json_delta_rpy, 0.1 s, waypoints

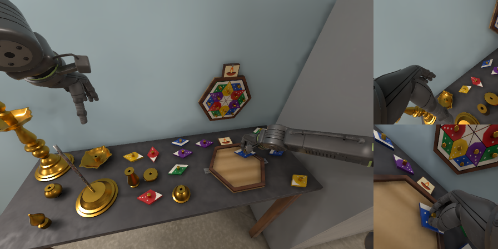R 499 -376 36, 0 0 -100, 100 -9 0, 7, tips 13 29 104, 20 49 105, 5 49 104, -8 34 53, -18 33 48. L 502 139 343, 0 0 -100, -100 1 0, 81, tips 13 10 103, 18 -89 104, 3 -90 105, -11 -90 102, -24 -88 86. Base. Camera 141 -26 552, 74 -18 -65, -23 -97 0

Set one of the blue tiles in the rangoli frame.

{"right": {"position": {"x": 1.8, "y": 0.8, "z": 14.2}, "rotation": {"roll": 0.0, "pitch": 0.1, "yaw": -0.3}, "grip": 0.00, "thumb": {"thumb_x": 1.0, "thumb_y": 4.4, "thumb_z": -1.3}, "index": {"index_x": -0.5, "index_y": -2.3, "index_z": -0.7}, "middle": {"middle_x": 0.0, "middle_y": -0.6, "middle_z": 1.0}, "ring": {"ring_x": -0.5, "ring_y": 0.5, "ring_z": -1.4}, "little": {"little_x": 0.1, "little_y": 0.0, "little_z": -0.9}}, "left": {"position": {"x": 0.1, "y": -0.1, "z": 0.0}, "rotation": {"roll": 0.0, "pitch": 0.0, "yaw": 0.5}}, "base": {"forward": 0.1, "left": 0.0, "turn_left": 0.0}}
